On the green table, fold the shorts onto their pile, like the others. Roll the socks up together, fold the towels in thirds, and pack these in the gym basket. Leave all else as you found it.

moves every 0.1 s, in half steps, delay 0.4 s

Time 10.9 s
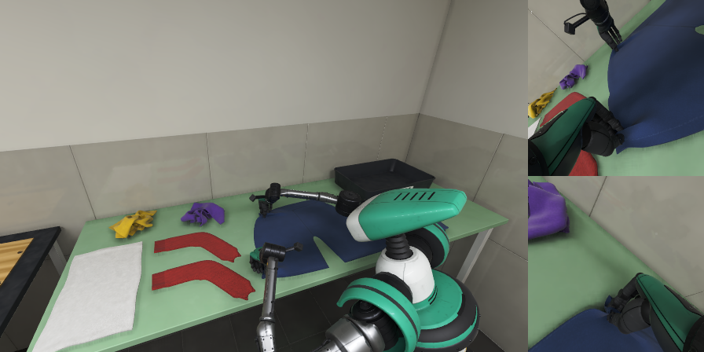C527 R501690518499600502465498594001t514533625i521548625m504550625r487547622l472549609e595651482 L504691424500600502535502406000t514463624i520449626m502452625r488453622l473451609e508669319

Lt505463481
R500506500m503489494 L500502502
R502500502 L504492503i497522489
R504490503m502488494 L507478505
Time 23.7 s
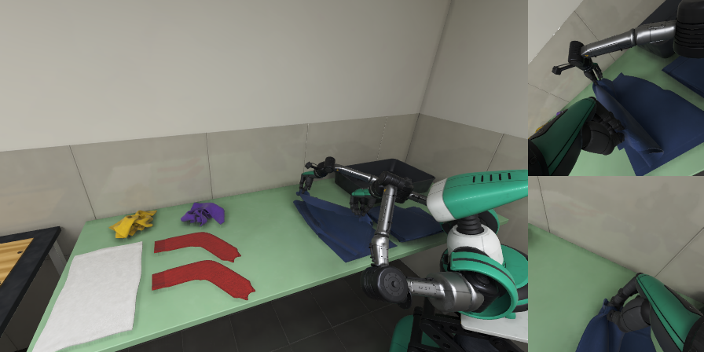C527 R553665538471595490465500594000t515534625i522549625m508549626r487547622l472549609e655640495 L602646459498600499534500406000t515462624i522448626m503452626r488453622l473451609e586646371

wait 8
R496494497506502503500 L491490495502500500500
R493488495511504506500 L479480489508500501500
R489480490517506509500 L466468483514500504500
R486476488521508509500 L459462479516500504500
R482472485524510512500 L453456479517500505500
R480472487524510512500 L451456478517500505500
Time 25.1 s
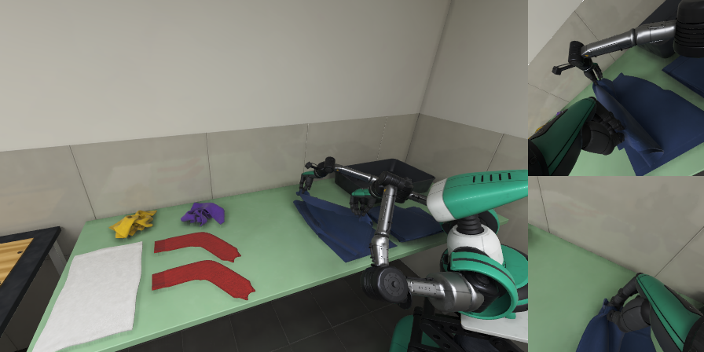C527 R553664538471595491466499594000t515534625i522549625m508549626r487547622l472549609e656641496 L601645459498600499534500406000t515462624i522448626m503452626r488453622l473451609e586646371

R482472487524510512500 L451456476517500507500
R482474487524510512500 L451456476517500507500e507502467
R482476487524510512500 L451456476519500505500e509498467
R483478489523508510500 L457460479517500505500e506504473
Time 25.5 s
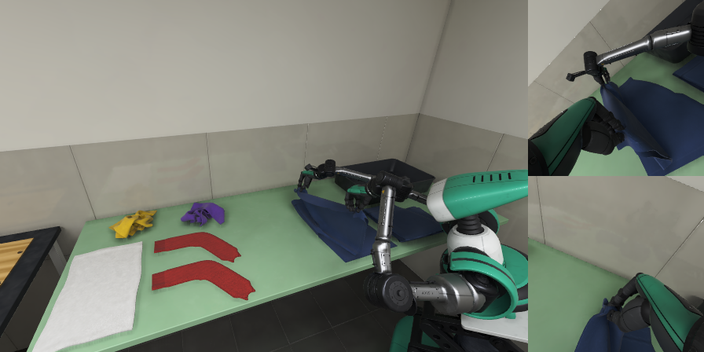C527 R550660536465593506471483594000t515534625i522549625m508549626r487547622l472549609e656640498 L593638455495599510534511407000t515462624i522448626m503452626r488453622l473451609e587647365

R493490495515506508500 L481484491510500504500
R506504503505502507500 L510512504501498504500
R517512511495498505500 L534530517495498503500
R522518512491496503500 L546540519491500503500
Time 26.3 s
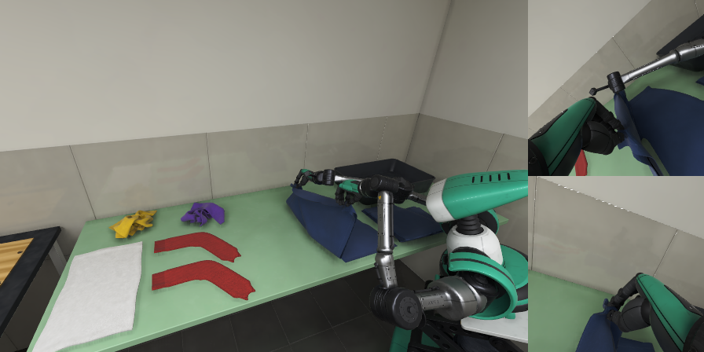C527 R545654535455584530483460590000t515535625i522550625m508550626r487547622l472549609e656640497 L582630452489596525533528410000t515461624i522448626m502452626r488453622l473451609e588649356

R523522510488496502500 L550544520490500500500
R523522510490496502500 L550546520490500502500
R522526512488494502500 L548546519489500504500
R522526512488494502500 L548546519489498504500e495494530
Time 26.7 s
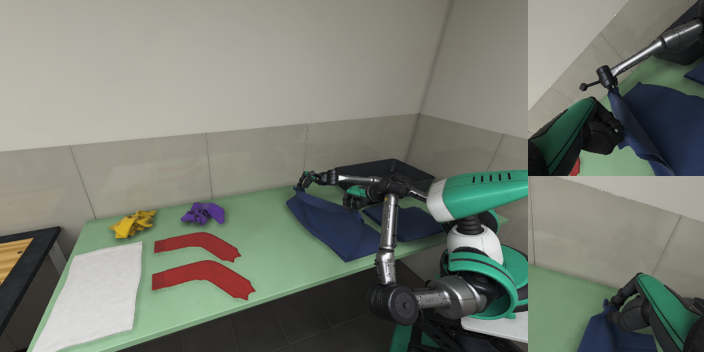C527 R550659536453585522482466592000t515535625i522550625m508550626r487547622l472549609e662641507 L592640455487597519533522408000t515461624i522448626m503452626r488453622l473451609e587649359

R525526510488494502500 L546546519489498504500e497492534
R525526510487494504500 L548546519489498504500e496494538
R523528510485494504500 L548548519489500504500e497496544
R522528512485494504500 L547548521489500504500
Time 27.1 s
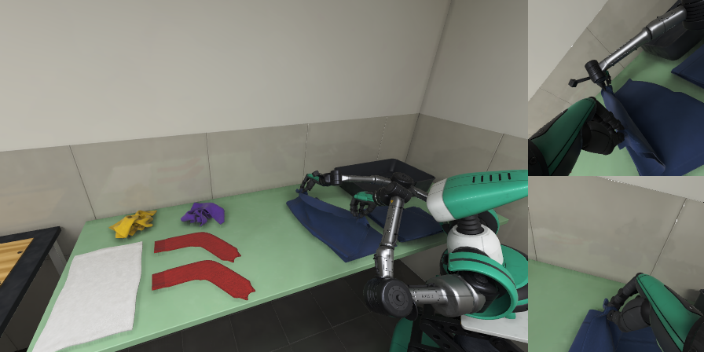C527 R554664538450586513479474594000t515535625i522550625m508550626r487547622l472549609e667644516 L602649459485598512533516407000t515462624i522448626m503452626r488453622l473451609e586650364

R523528510488494502500 L546548519489500504500
R523528510488494502500 L546548519489498504500
R521526509490494502500 L544550517491498507500
R521528509490494502500 L542554517493498507500
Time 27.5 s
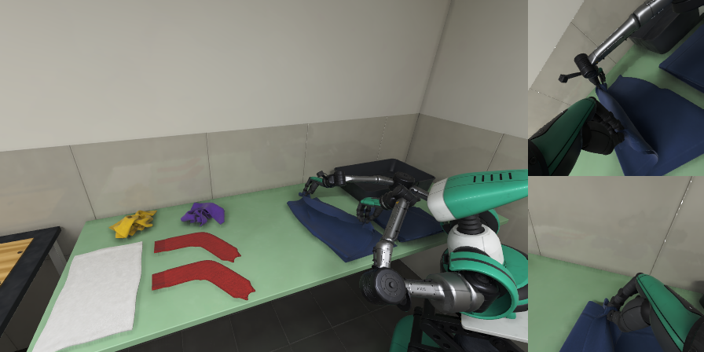C527 R559670540448585503476482595000t515534625i522549625m508550626r487547622l472549609e674646523 L611659463482598504533510406000t515462624i522448626m503452626r488453622l473451609e585648372

R519526509492494501500 L538556514493500507500
R519528509492496501500 L538556514493500507500
R519528509492496501500 L538556514493500507500
R519526509492496501500 L538552516493498505500e510502550
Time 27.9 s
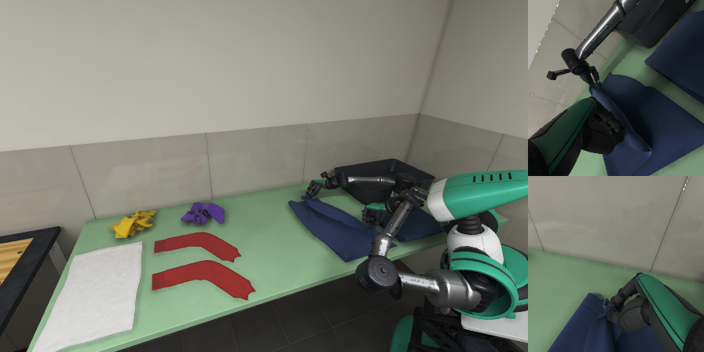C527 R563676541446584494472489595000t515534625i522549625m508549626r487547622l472549609e680650528 L620669466478598497534505406000t515462624i522448626m503452626r488453622l473451609e586648383

R513520506494496501500 L529540511495498505500
R508512503496496501500 L517524507
L508510501
R502500500 L504502501498500500500
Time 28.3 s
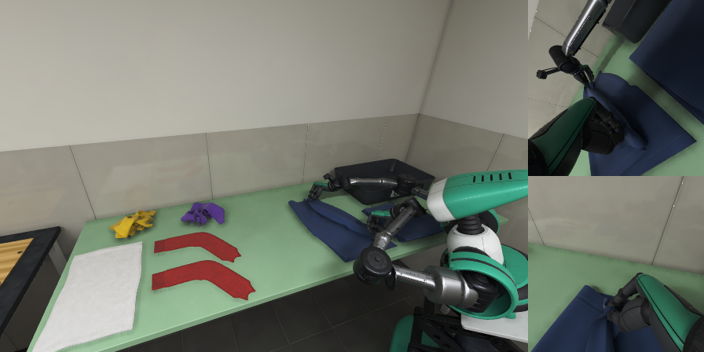C527 R567682543446583487469494595000t515534625i522549625m508549626r487547622l472549609e685653531 L627681469473596492534502406000t515461624i522448626m503452626r488453622l473451609e587650393

hold
hold
L500500498
Rt504538482i496479490m497489494r500501500l500501500 Lt504465482i497522489m503510494r500499500
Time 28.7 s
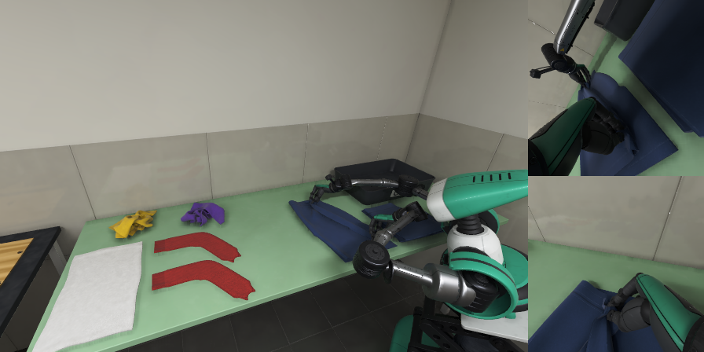C527 R569685544446582483467497594000t515534625i522549625m508549626r487547622l472549609e688655533 L631687471471595490535500406000t515461624i522448626m503452626r488453622l473451609e588650398

Rt502523490i498493496m496498497r499509501l498507501 Lt502480491i499509496m501499498r499492501l498492502
Rt500496499i500515501m497516500r499520502l498523502 Lt500508500i500486501m501481501r497476502l497477502
Rt500480499i500528500m498525500r499528501l500530500 Lt499524501i499476500m501473501r499469500l500470500
Rt501475500i499528499m498527500r500520500 Lt499530501i498477499m501477500
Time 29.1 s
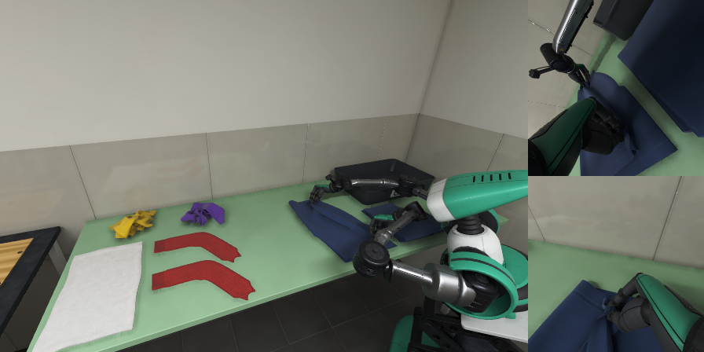C527 R569685544446582483467497594000t515534625i522549625m508549626r487547622l472549609e688655533 L631687471471595489535500406000t515461624i522448626m502452626r488453622l473451609e588650399

Ri499518499m499517499r502509498 Lt500520500i499484498m502486499r502489498
Rt500493500i499506499r501507499l502505499 Lt500507500i500493499m501493499r501496499l501496499
Rt500499500i500501500m500501500
Rl501502500 Lt500499500
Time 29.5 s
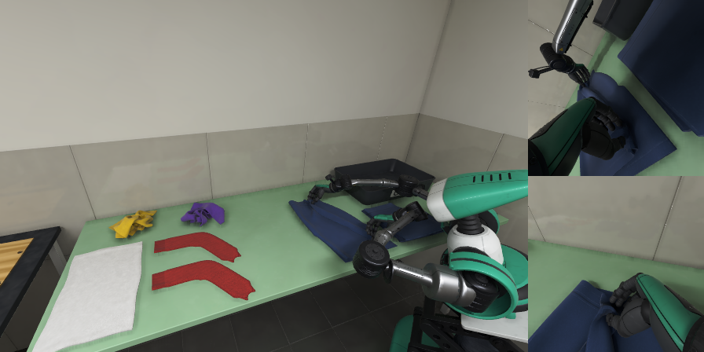C527 R569685544446582483467497594030t515524624i522570626m505569626r486571623l470575611e688655533 L631687471471595489535500406030t515475625i521430627m503430626r486426623l471424611e588650399

hold
hold
hold
hold
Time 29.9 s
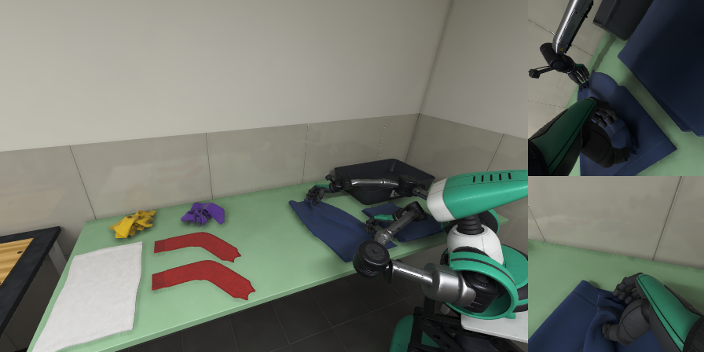C527 R569685544446582483467497594052t515513624i521581625m504580625r487580622l473583609e688655533 L631687471471595489535500406053t515487625i521420625m504420625r487419622l472418610e588650399

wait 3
R502498500 L502498500
R510498504 L508498501502500498500
R519498509 L516498504503502496500
R530498517500502498500 L527498506503502492500
R537496520 L533496509504500490500
R541496523500500498500 L535496509504500490500
R541494521501500496500 L533494511504500490500
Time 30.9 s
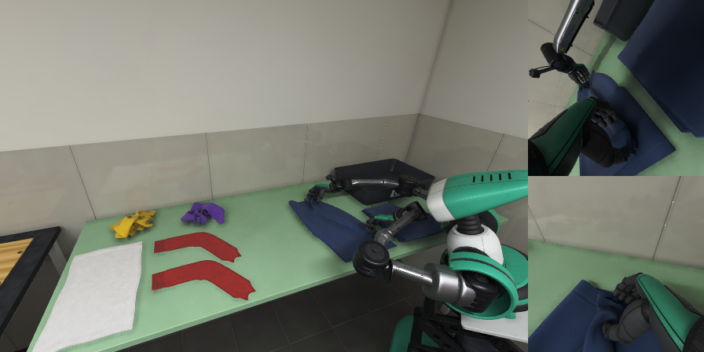C527 R570685544446582483467497594052t515513624i521581625m504580625r487580622l473583609e689655533 L632687471472595489535500406052t515487624i521419625m504420625r487419622l472418609e588650399

R540488516503500492500 L523488510504502488500
R535476511504500488500 L509480509506504485500
R527468506506500485500 L489472506507504481500
R518462499507500481500 L473466504507504479500
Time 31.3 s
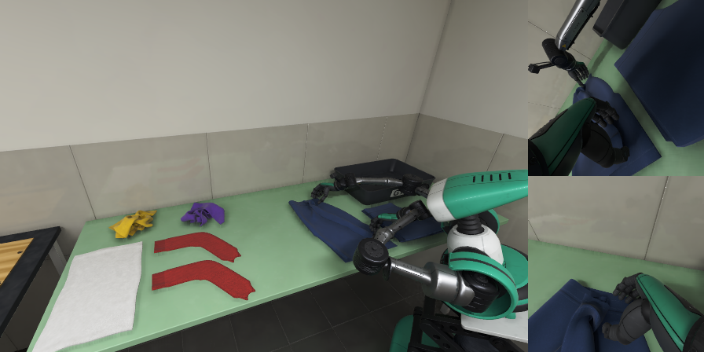C527 R577684548447583484467497594052t515513624i521581625m504580625r487580622l473583609e695655536 L639686473477597492535500406052t515487624i521419625m504420625r487419622l472418609e590651402

R517460497507500479500 L465464503508506477500
R515460496507500481500 L465466503507506479500
R517466497507500483500 L464470500506506487500
R515470494506500485500 L462474500503506492500
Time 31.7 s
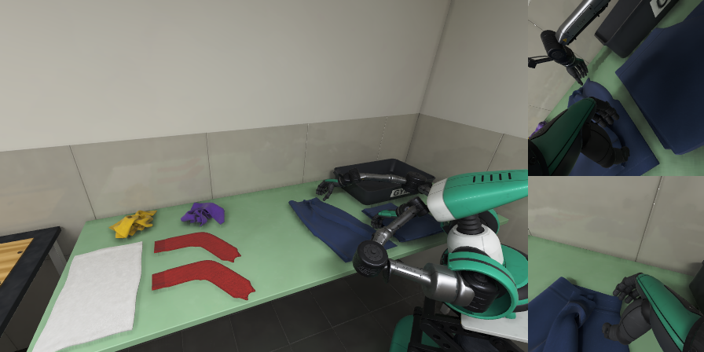C527 R584680551454588487468497595052t515513624i521581625m504580625r487580622l473583609e699653537 L640682475488599496532500405052t515487624i521419625m504420625r487419622l472418609e589653402

R517474495506500487500 L460478498503506496500e493498465
R515474494504500486500 L458478496501506496500
R515476492504500486500 L456478495501506496500
R515474492506500487500 L456478495501506496500
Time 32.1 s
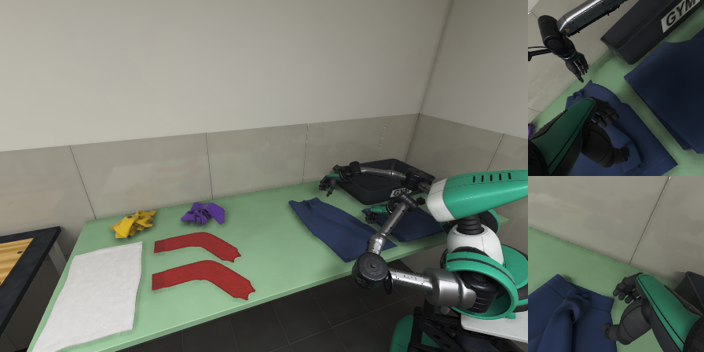C527 R588673550466593491467497594052t515513624i521581625m504580625r487580622l473583609e696647536 L633675476500600501528501404052t515487624i521419625m504420625r487419622l472418609e586656392

R515476494506500487500 L458480496502506498500
R515476494504500486500 L462482496502504498500
R511484496504500490500 L472486498
R507490497503500494500 L482490499500502498500
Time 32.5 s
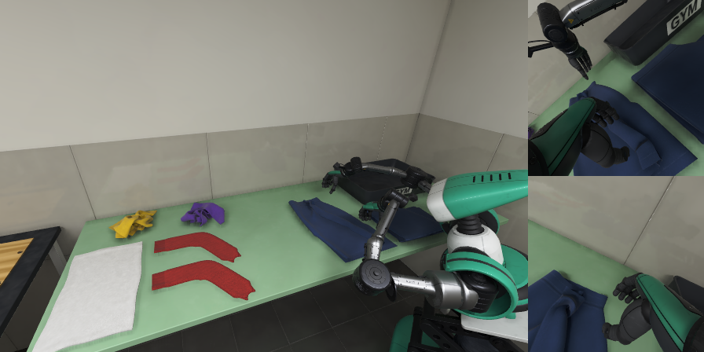C527 R591668549474596494467497594052t515513624i521581625m504580625r487580622l473583609e695644535 L624671475504600501524500403052t515487624i521419625m504420625r487419622l472418609e585657386

R504496499
hold
hold
R498498500m500501500r500501500 L500500498t500501500l500499500
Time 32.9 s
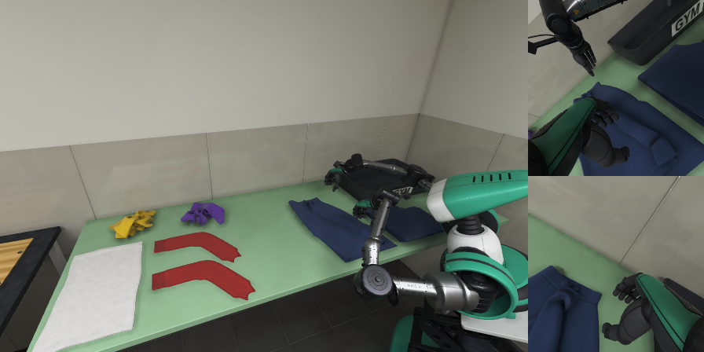C527 R594664548482598497467496594052t515513624i521581625m504580625r487580622l473583609e693641533 L617668475505600502522501402052t515487624i521419625m504420625r487419622l472418609e585657382

R491500495500498498500t500494500i500506500m500506500r500507500l500506500 L496502497500498500500t500506500i500494500m500494500r501494500l500494500
R480504487501496496500t500489500i500511500m500512500r500512500l500508499 L492508499500494502500t500512500i500489500m500488500r501488500l501492499
R465508478501494496500t500484500i500515500m500516500r500515500l500510497 L488512498500490502500t500516500i500485500m500484500r500485500l501490497
R454510473503494494500t500484500i500513501m500517500r500516500l500512495 L484516498500488502500t500517499i500487500m500483500r500485500l500488495
R450512470503494494500t500486499i500514499m500514500r500514499 L482518497500486502500t500514499i500486499m500486500r500487500l499488495
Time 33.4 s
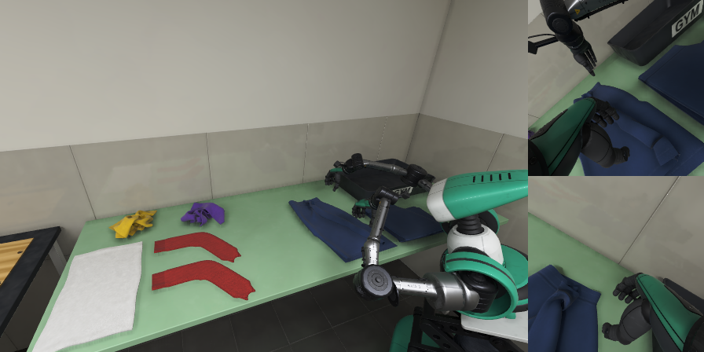C527 R594664548482598498467496594052t515513624i521581625m504580625r487581622l473583609e693640533 L617668475505600502521501402052t515487624i521419625m504420625r487419622l472417609e585657381

R450512470503492494500 L482520497500486502500r500491500l499491496
R450510470503492494500t500496499l499505497 L484518498500486502500
R450510470503492494500r500501500 L484518498500486502500
R450510468503494494500 L482518497499486504500t500501500
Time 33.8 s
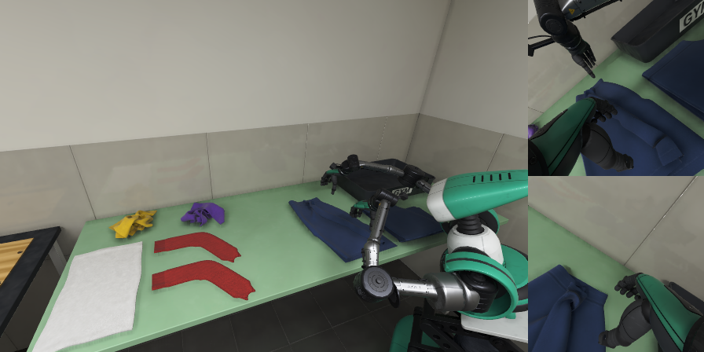C527 R588665544486599498463497593087t515496624i521598626m504598626r487598622l473595607e687640530 L615670474504600502527501404087t515504624i521403626m504402626r488403622l473404607e585658380

R450512470503494494500 L482518497499486504500
R450510470503492494500 L482518497500486502500
R450510470503492494500 L482518497500484502500
R448510470503492494500 L482520497498486502500
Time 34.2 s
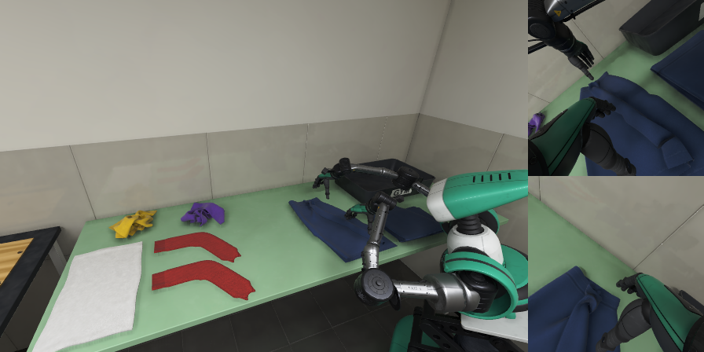C527 R578668538490600499458497591096t515488623i521605624m504606625r487607621l472601604e676640522 L611674474503600502536501407096t515512623i521394624m504394626r488394622l472396602e585659379

R450514470503494494500 L484518498500486502500
R459522475503494494500 L490522500500486502500
R469532481503494496500 L498524502500488502500
R483544489502494500500 L506528503500492502500
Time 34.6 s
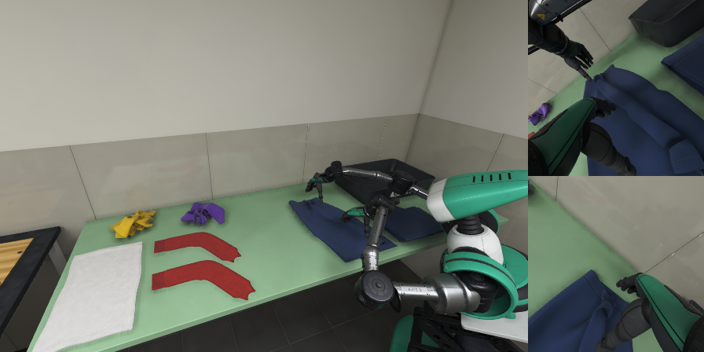C527 R568670532495600500453498588096t515487623i521606624m504606625r487607621l472601604e665640512 L607678474501600502546501411096t515512623i521394624m504394626r487393622l472396602e585660378

R496552497502494500500 L514528504500492502500e501504506
R511550508 L525526506e500502512
R522540514500496500500 L537518510
R537526520498496502500 L547512511
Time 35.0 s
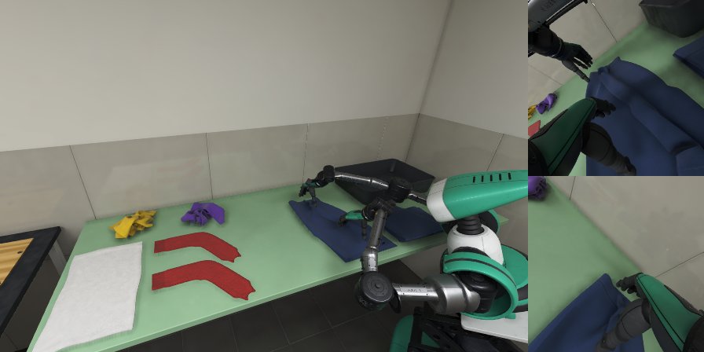C527 R559675527500600501449499586096t515487623i521606624m504606625r487607621l472601604e656642498 L605682473500600501554501416096t515512623i521394624m504394626r487393622l472396602e585662378

R549512524498496502500 L554504514500504500500
R555508527 L559502513
R555506527500498500500 L559500513500506500500
R553506526500498498500 L555500511500506500500
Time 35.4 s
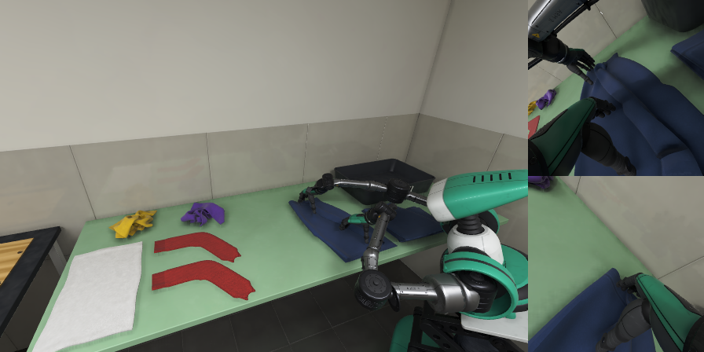C527 R560685528500600502446498584096t515487623i521606624m504606625r487607621l472601604e659647505 L609688475499600501557502418096t515512623i521394624m504394626r487393622l472396602e585663380

R552504528 L551500510500506500500
R550502530 L547500507500506500500
R550500532 L544500505500508500500
R550500532498502500500 L544500505500508500500e506492525
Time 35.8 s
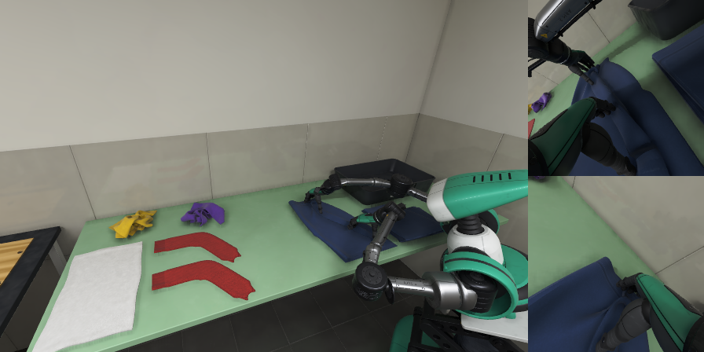C527 R570687533498600502445498583096t515487623i521606624m504606625r487607621l472601604e670647519 L620688477499600501555502416096t515512623i521394624m504394626r487393622l472396602e586663388

R550500532 L542500504500508500500
R549500534500502500500 L542500504500508498500
R549498534500502500500 L542500504500508498500
R548496532500504498500 L538496506500508500500
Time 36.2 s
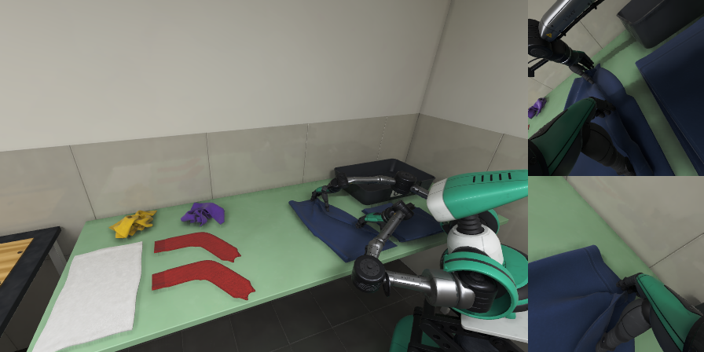C527 R581688539499600502444498583096t515487623i521606624m504606625r487607621l472601604e680647527 L630688479499600501551502414096t515512623i521394624m504394625r488393622l472396602e587663395

R546488527 L532490505500510500500
R535472520500506500500 L509474505500512500500
R525454510500510500500 L489458504500512500500
R516446502500510500500 L473450504500512500500
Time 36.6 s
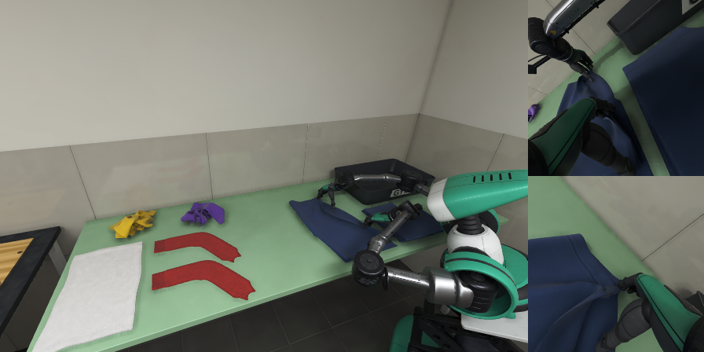C527 R591688546499600502445498584096t515487623i521606624m504606625r487607621l472601604e690648533 L638689480499600501546502411096t515512623i521394624m504393625r487393622l472396602e589662400

R512448500500510498500 L467452501500512500500
R510454498 L458460498500510500500
R509462493500504500500 L453468493500508500500
R507464493500504500500 L449472490500506500500
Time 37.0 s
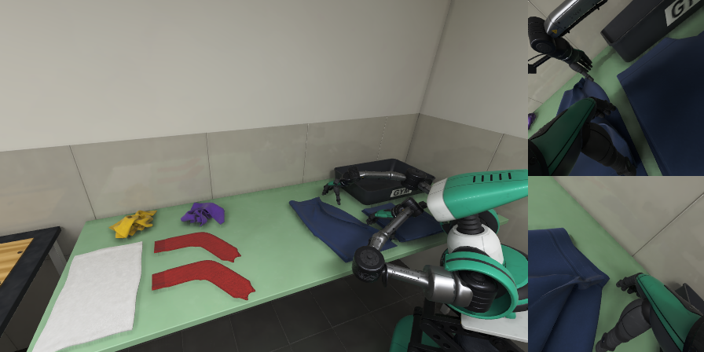C527 R598683550499600502449498586096t515487623i521606624m504606625r487607621l472601604e696646535 L641684481499600501539502408096t515512623i521394624m504394625r487393622l472396602e589660402

R505464493500506500500 L449472488500506500500
R505464493 L449472490500506500500
R507466493500504500500 L451474490500506500500e493492465
R505476497 L463480492500506500500
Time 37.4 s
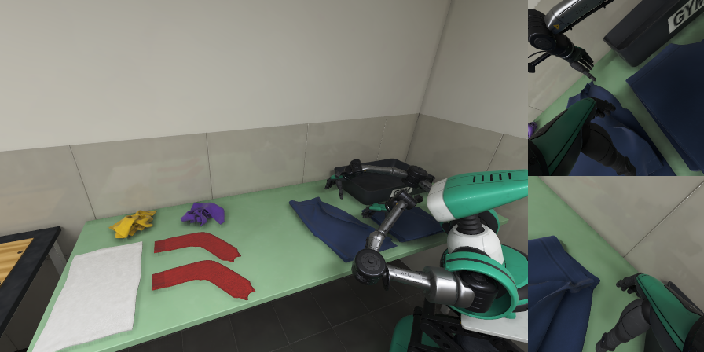C527 R600674550499600502453498588096t515487623i521606624m504606625r487607621l472601604e696643535 L633676481499600501532502405096t515512623i521394624m504394625r487393622l472396602e588658397

R502482498 L479486495
L490494498
hold
hold
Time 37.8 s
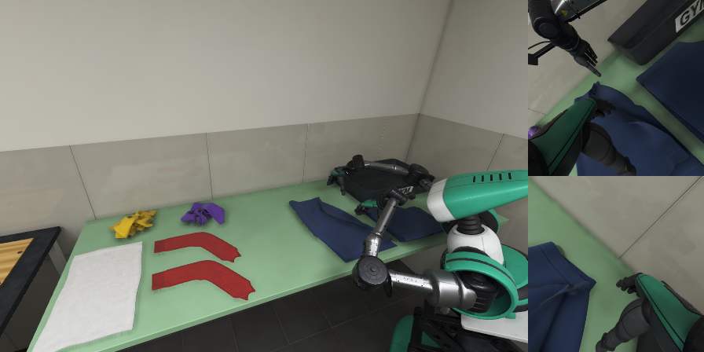C527 R602667548499600502456498590096t515487623i521606624m504606625r487607621l472601604e696640534 L623671479499600501528502404096t515512623i521394624m504394625r487393622l472396602e586658390

hold
hold
hold
R495500493 L498500500500498500500
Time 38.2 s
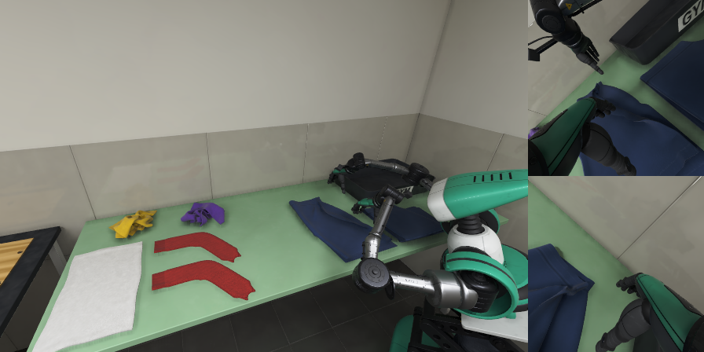C527 R602665548499600501457498590096t515487623i521606624m504606625r487607621l472601604e695639533 L619669478499600501526502404096t515512623i521394624m504394625r487393622l472396602e586657388

R486502486500498500500 L494502501500496500500
R475504476502494500500 L487506504498492500500
R468506471504492503500 L485508506498488500500
R466506470504492503500 L485508506500488500500
R466506470504492503500 L483508505500488498500
R466506468504492503500 L483510505498488498500
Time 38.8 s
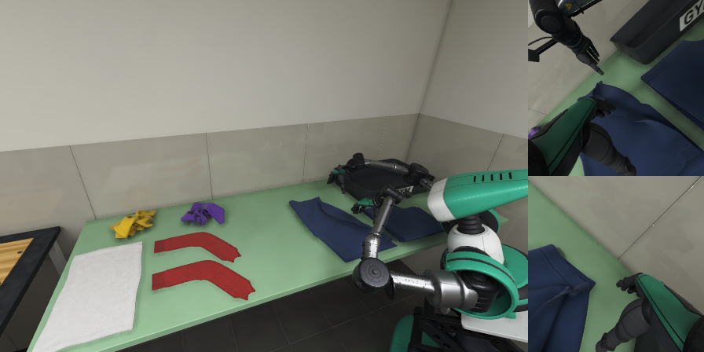C527 R601665547499600501456498590096t515487623i521606624m504606625r487607621l472601604e694639533 L619669478499600501528502404096t515512623i521394624m504394625r487393622l472396602e586657388

R464506468504492503500 L483510505498488500500
R464506468504492503500 L485510506498488500500
R466506470502492502500 L483508505500488500500
R466506468502492502500 L483508505500486500500
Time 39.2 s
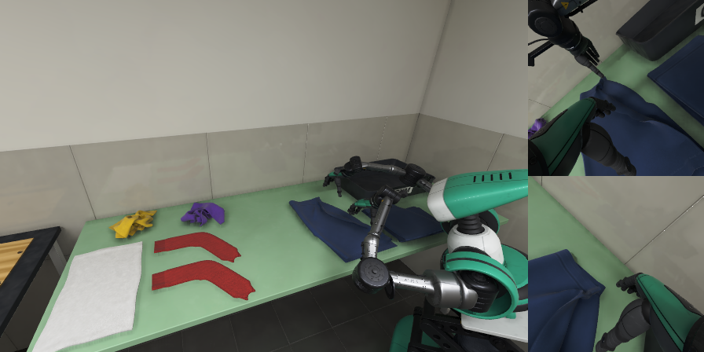C527 R594666541498600504452496587096t515487623i521606624m504606625r487607621l472601604e689639531 L616671480500600501535501406096t515512623i521394624m504394625r487393622l472396602e586658388

R464506468504492503500 L483508505498488500500
R464506468504492503500 L483508505498488500500
R466506470504492503500 L483508505498488500500
R466506470504492503500 L483508505500488500500
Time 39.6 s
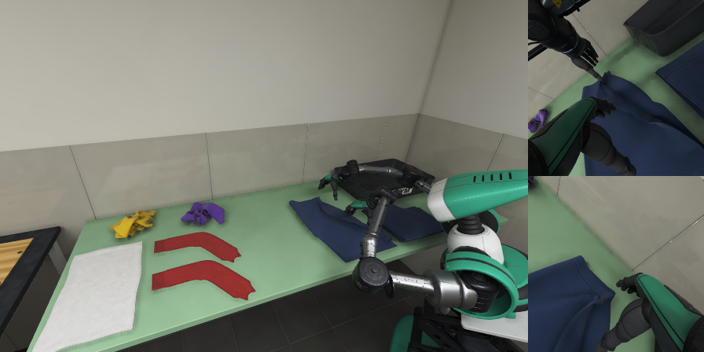C527 R586668535496600506447493584096t515487623i521606624m504606625r487607621l472601604e684639528 L612673481501600500543499410096t515512623i521394624m504394625r487393622l472396602e586658389

R466506468504494503500 L483508505500488500500
R464506468504494503500 L485510504498488500500
R466506468504492503500 L485510504498488500500
R472514473504492503500 L489514506498488500500
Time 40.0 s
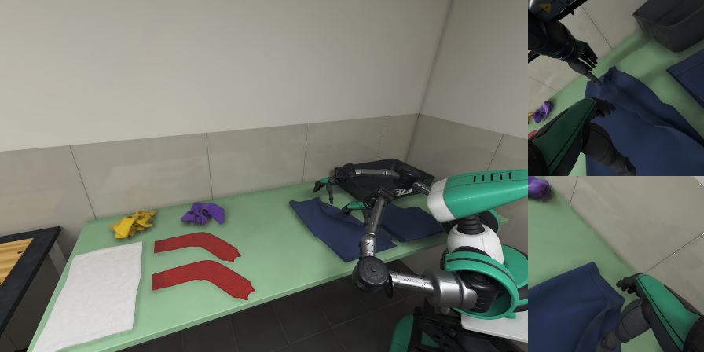C527 R579669529494600508442491581096t515487623i521606624m504606625r487607621l472601604e678639524 L609675482501600498551498414096t515512623i521394624m504394625r487393622l472396602e586658390

R477522478503492505500 L491518507500490500500
R488534486 L499526506500492500500
R499542494502496502500 L504530503500494500500
R506546499502496502500 L510532504500496500500
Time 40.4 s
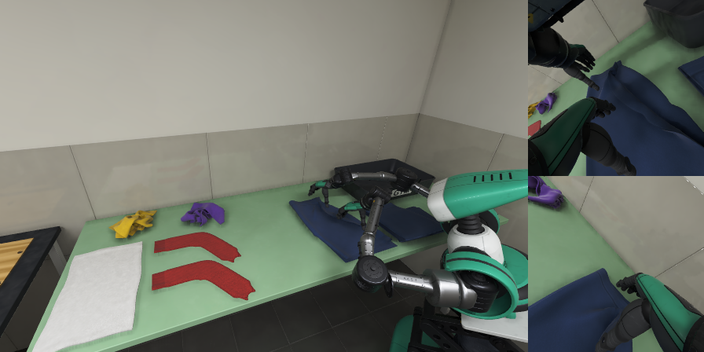C527 R572671523493599510438488578096t515487623i521606624m504606625r487607621l472601604e673640520 L605677483502600498558497419096t515512623i521394624m504394625r487393622l472396602e586658391

R510544502502496502500 L512530504
R517536507502496502500 L519528507e501506506
R527528510502496502500 L527520508
R536516516502496502500 L535510509502502500500
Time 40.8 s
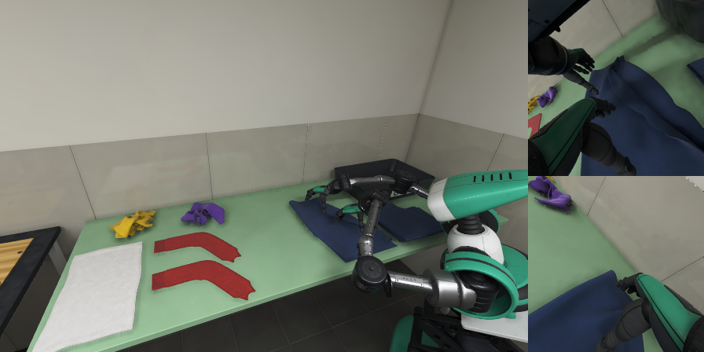C527 R569677520491599511436485575096t515487623i521606624m504606625r487607621l472601604e671643519 L605682484502600497563497422096t515512623i521394624m504394625r487393622l472396602e586660392

R542506517500496500500 L539504510502504500500
R544502517500496498500 L539502510502504502500
R544500517500494500500 L539502510500504502500
R544500519500494500500 L539502510500504500500
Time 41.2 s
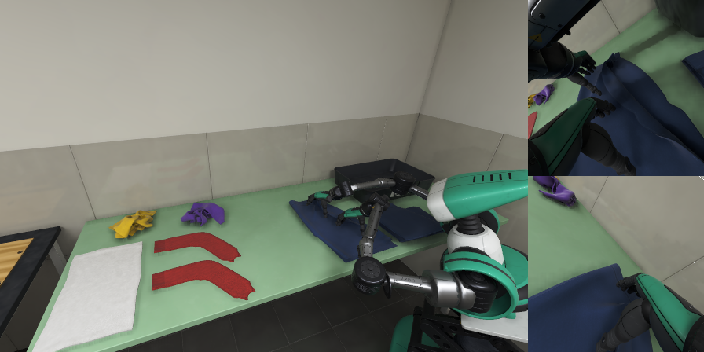C527 R572685521489599513434483573096t515487623i521606624m504606625r487607621l472601604e675646524 L608687485502600497564496423096t515512623i521394624m504394625r487393622l472396602e587662393

R546500519e545492523 L539502510500506500500
R544500519498496498500e545494521 L539502508502506500500
R541502521496494497500 L540500506502508502500
R541502525497492495500 L538500502502508502500
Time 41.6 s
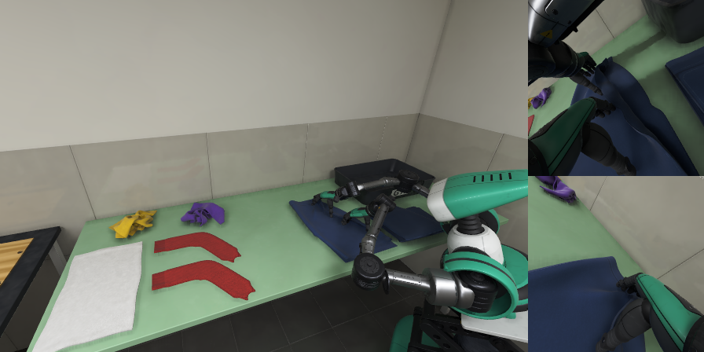C527 R580686524488598513431482570096t515487623i521606624m504606625r487607621l472601604e684647530 L616688488501600498562498421096t515512623i521394624m504394625r487393622l472396602e588663398

R538504528495492493500 L536502500504510503500
R534502530493492493500 L537502494504512501500
R524502530491492491500 L536500489504514501500
R499500530488496486500 L529494482506508503500e497494493
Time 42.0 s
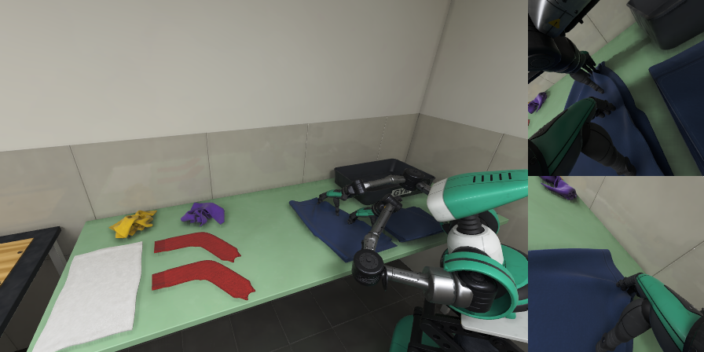C527 R589686528488599511429483568096t515487623i521606624m504606625r487607621l472601604e693646534 L624689489501600499558499419096t515512623i521394624m504394625r487393622l472396602e589663402

R476498527485498481500 L521494479506502503500
R471496516488500484500 L513494480504500503500
R480498509493500491500 L508496487
R491498505
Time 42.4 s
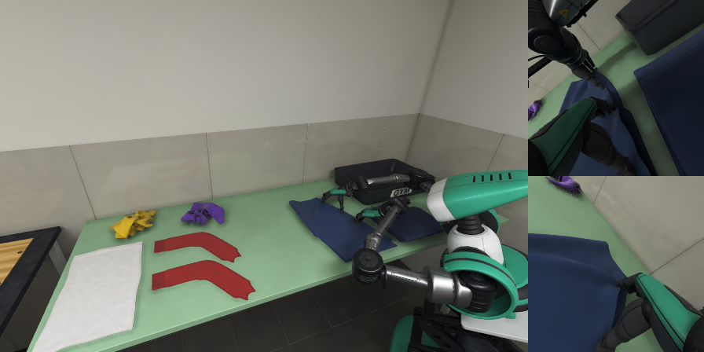C527 R596687534492599507424490564096t515487623i521606624m504606625r487607621l472601604e701647537 L631689488500600501551501414096t515512623i521394624m504394625r487393622l472396602e590664403

hold
R500500500500500500500 L500500500502500500500
R500500498
L500500498500500500500
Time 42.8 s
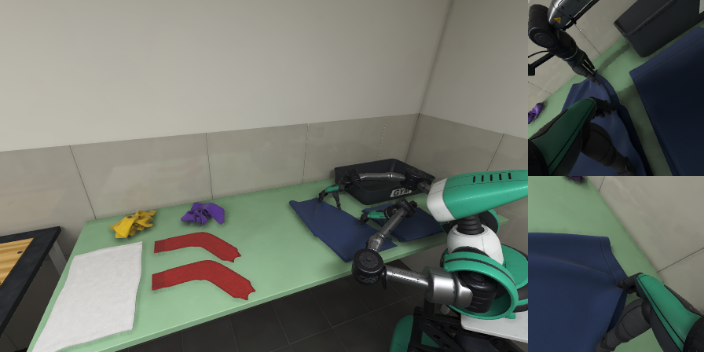C527 R592687538503600498423503564096t515487623i521606624m504606625r487607621l472601604e694647535 L634688485498600504550505414096t515512623i521394624m504394625r487393622l472396602e589662402

hold
L500498500
hold
R500502500 L500502500
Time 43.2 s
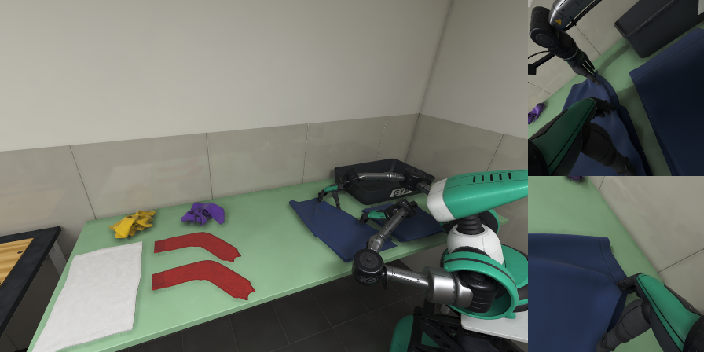C527 R592687538503600498423504564096t515487623i521606624m504606625r487607621l472601604e694647535 L634688485497600505550506414096t515512623i521394624m504394625r487393622l472396602e589663402

R500504500 L500504500
L500504500
R502502500 L500502500
R502502500 L502502500
L502502500
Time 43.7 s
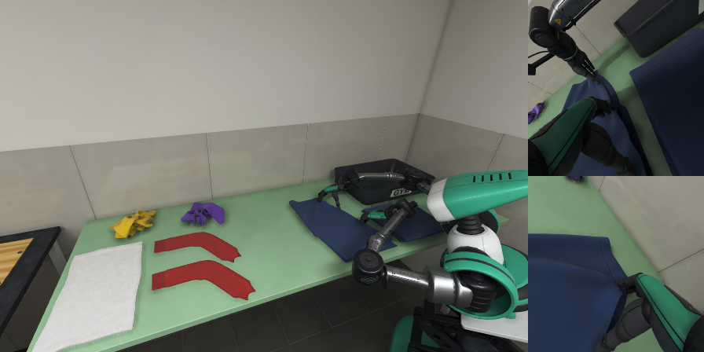C527 R592687538503600498423504564096t515487623i521606624m504606625r487607621l472601604e693647535 L634688485498600505550505414096t515512623i521394624m504394625r487393622l472396602e589663402

R500502500
R500502500 L500502498
R499502504 L503502494
R499502508 L505502493
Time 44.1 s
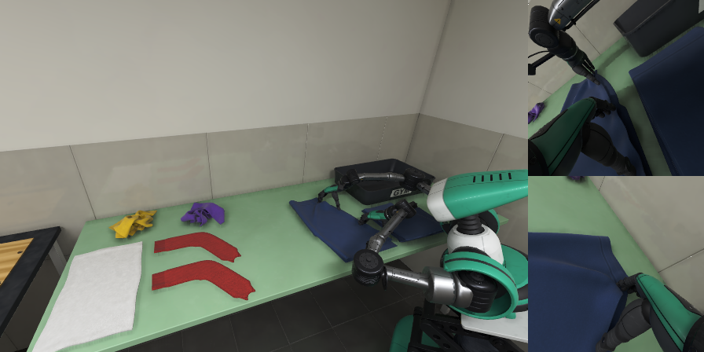C527 R592688538503600498423503564096t515487623i521606624m504606625r487607621l472601604e694647535 L634689485498600505550505414096t515512623i521394624m504394625r487393622l472396602e589663402

R498500512 L507502491
R498500512 L507502491
R498500512 L508502489
R498500512 L507500491
